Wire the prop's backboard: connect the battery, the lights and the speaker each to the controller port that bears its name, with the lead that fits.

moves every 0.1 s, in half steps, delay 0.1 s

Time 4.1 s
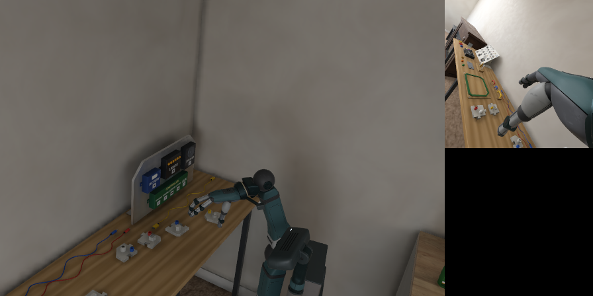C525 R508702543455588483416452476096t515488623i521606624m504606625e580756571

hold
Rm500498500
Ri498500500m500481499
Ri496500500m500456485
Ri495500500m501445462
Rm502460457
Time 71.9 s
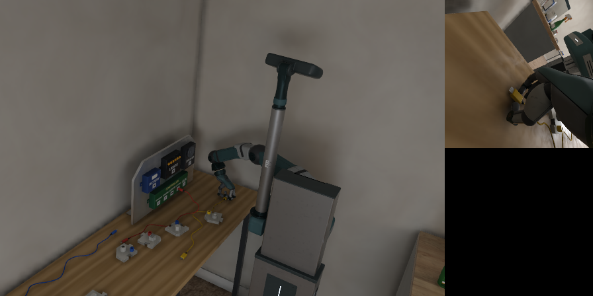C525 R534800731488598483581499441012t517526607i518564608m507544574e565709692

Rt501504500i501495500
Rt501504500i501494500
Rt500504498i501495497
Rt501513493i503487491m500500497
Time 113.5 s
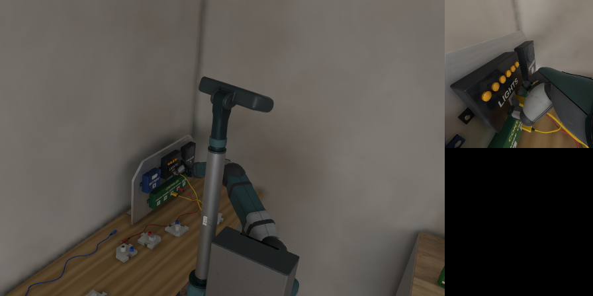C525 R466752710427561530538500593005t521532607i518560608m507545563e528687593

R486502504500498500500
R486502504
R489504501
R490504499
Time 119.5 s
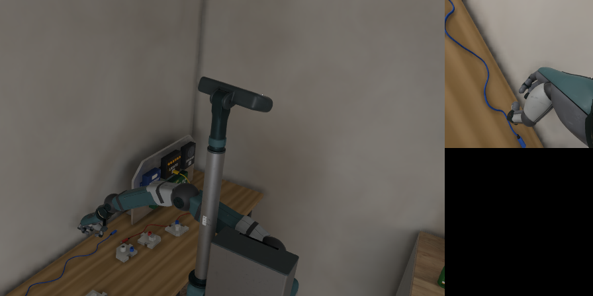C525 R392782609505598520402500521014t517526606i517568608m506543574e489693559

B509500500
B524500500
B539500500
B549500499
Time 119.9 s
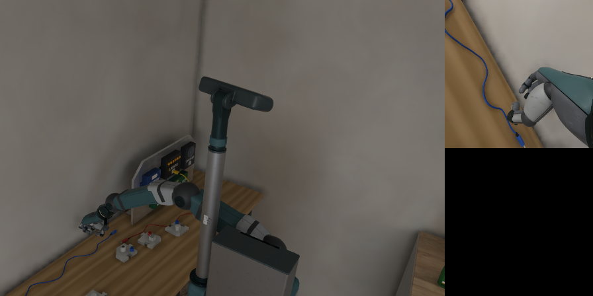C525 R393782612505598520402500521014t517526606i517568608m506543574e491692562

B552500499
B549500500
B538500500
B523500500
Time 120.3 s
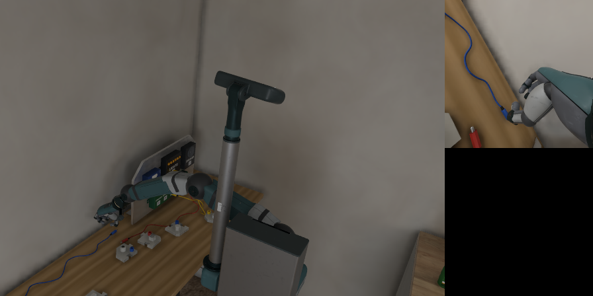C525 R404782631505598520402500522014t517526606i517568608m506543574e501692581

hold
hold
hold
hold
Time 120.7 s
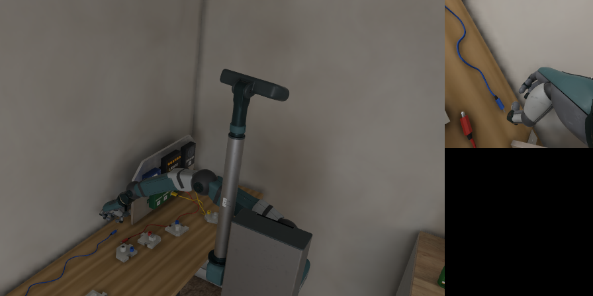C525 R406782636505598520402500522014t517526606i517568608m506543574e504692586

hold
hold
hold
R500518500
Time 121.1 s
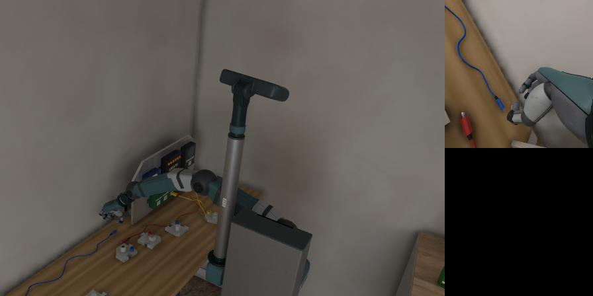C525 R406782636505598520402500522014t517526606i517568608m506543574e504692586

R501538498
R501550498
R501552498
R501550498
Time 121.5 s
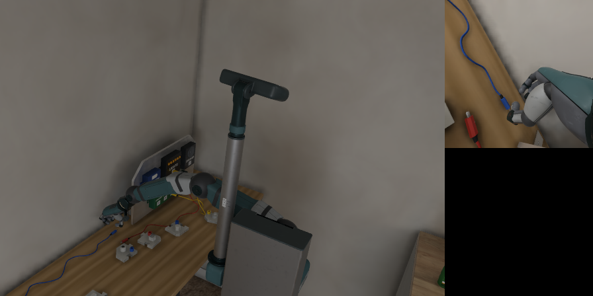C525 R406789636505598520402500522014t517526606i517568608m506543574e503697586

R501544496
R501532496
R501522498
hold
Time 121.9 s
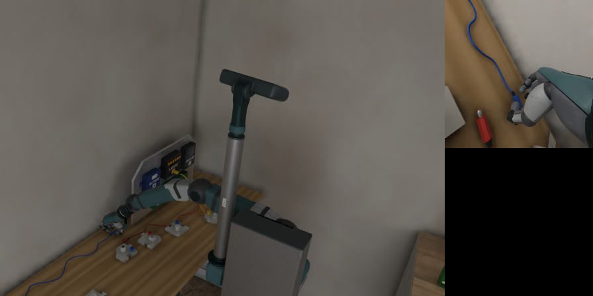C525 R407798636505598520402500521014t517526606i517568608m506543574e502703587

hold
Rt500505500i500496501
hold
R500502500i500495500
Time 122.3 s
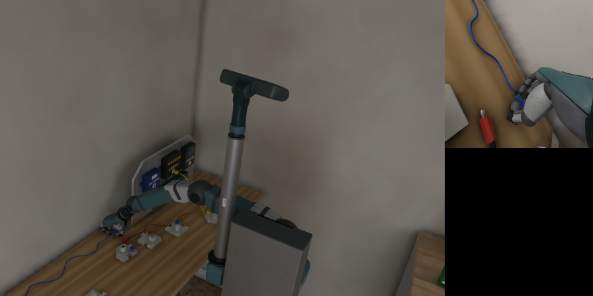C525 R407800635504598520402500521013t517527606i517567607m506543574e501704587

Ri500495500
Rt500501500i501495500
Rt500501500i500495500
Rt500502500i500495500
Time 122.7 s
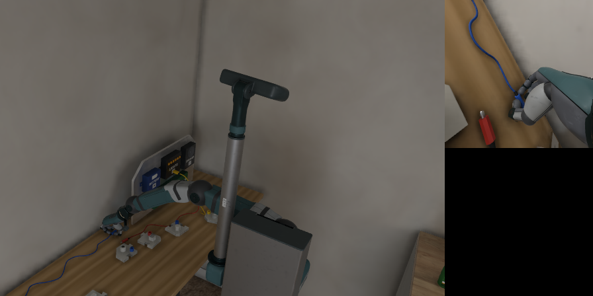C525 R406800635504598520402500521005t517532606i518561608m506543574e501704587

Rt500503500i500495500
Rt500501500i500500501
Rt501508495i501492495m500500498
Rt503518489i504484489m500500497
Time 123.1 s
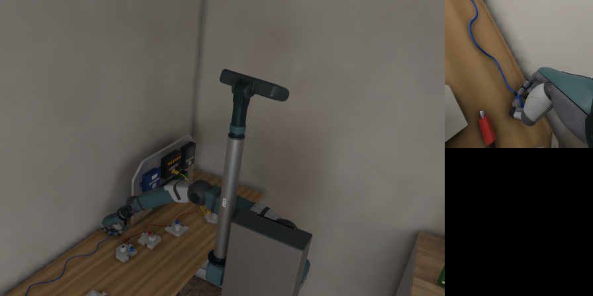C525 R406800635504598520402500521002t517533607i518558608m506543574e501704587

Rt503523484i505479483m500500497
R500496500t503522486i505480486m500500497
R500474500t503519489i504481488m500500497
R500450500t502515493i503484491m500500497
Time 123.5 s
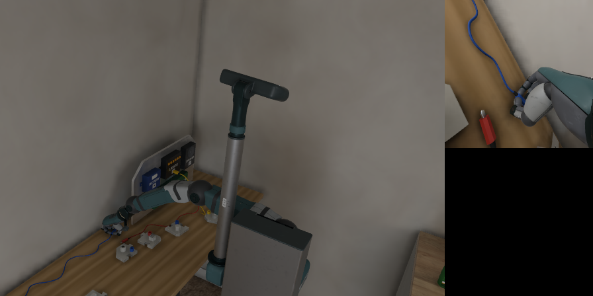C525 R406800635505598520402500521000t517536604i519557606m506543571e501704587

R502440501t502511495i503487493m500500497
R502446501t502509496i502489494m500500497
R500466500t502509495m500500497
hold
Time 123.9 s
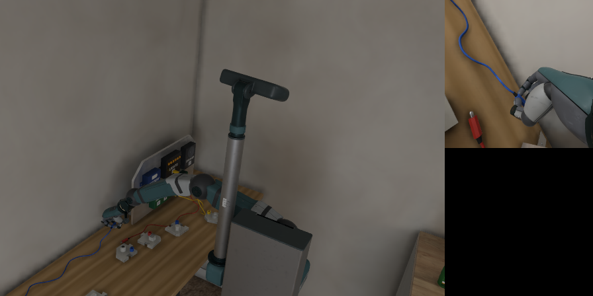C525 R407789636504598520402500521000t517536606i519557608m506543567e503696586

Ri501489493m500500497
hold
hold
Rm500502499
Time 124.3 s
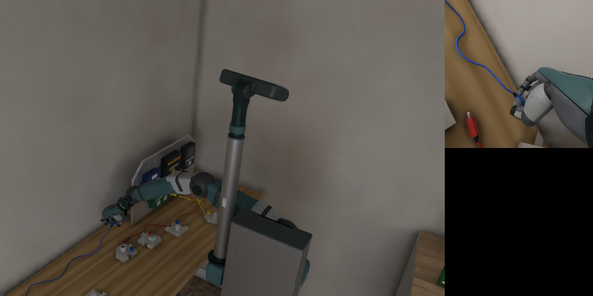C525 R406787636505598520402500521000t517535605i519556608m506543563e503695586

hold
R502484501
R504458501
R507428504
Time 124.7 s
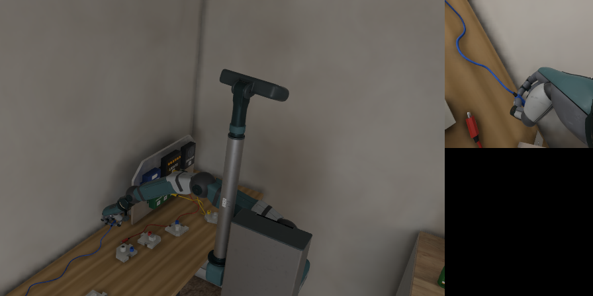C525 R407786636505598520402500521000t517535605i519556608m506545562e503694586

R509402505501500498500
R510384507
R510376507499500497500t502511495i502488493
R513372511499502497500t502510495i502489493
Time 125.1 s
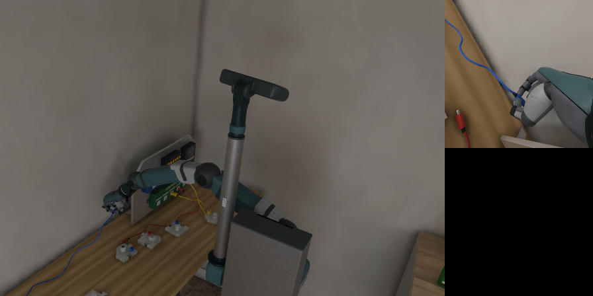C525 R408767637505598520402501521001t517535605i519556607m506545562e507682585

R515370513499502497500
R520372517499502496500t503511495i500488492
R523376520499502496500
R529378526499504496500
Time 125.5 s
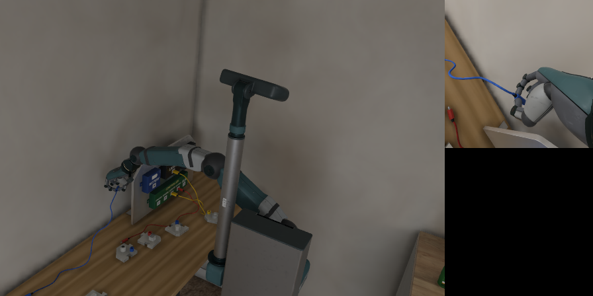C525 R411740639507598520403503523000t517535605i522556607m506545562e513672583

R538380533499504496500i502489493
R553394544500506494500
R571418554499508491500t503514493i502486490
R586450559497512491500t503516491i500484488
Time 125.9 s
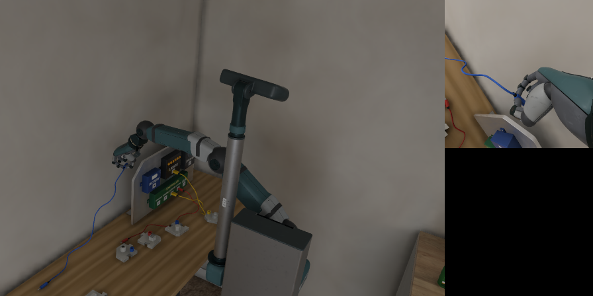C525 R420715646511597520404506526000t517535605i523556608m506545562e517666585

R592486559495512490500t504518490i501482486
R584504552495510490500
R567510540496508492500i504482487
R544508527497506495500i504483487
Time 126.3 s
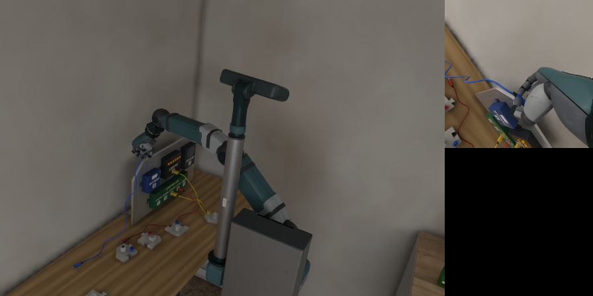C525 R438709658519597516407513533000t518536605i519556607m506545562e525661588

Rt502514493i503486490m500500499
Rt502510496i502489493
Ri502490493
Ri500489493
